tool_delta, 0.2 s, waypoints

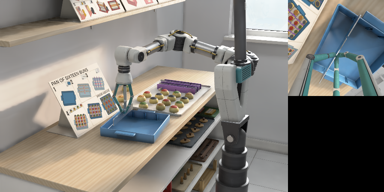R -106 730 1883, -3 100 -5, 94 1 -34, 0, tips 0 -6 200, 4 5 199, -5 5 200. Base. Camera 821, 0 33 95, 100 0 0

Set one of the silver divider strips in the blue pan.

R503500510501498501499t500511496i489492495m510491495 B500500500
